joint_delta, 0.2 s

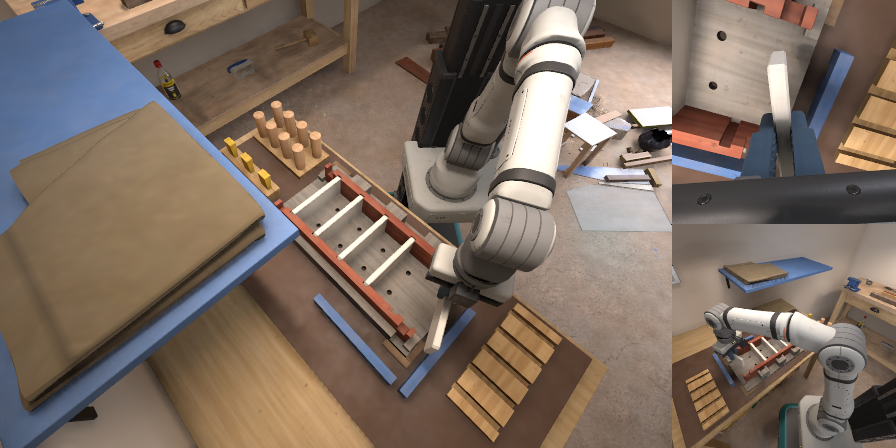R joints 22 12 90 0 77 3, 515 -184 148, 1 0 -100, 42 91 0, 11. Torso joints 300. Base. Camera 671 -381 683, -49 0 -87, 2 100 -1

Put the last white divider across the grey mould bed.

R517473532499496582489 B500500500
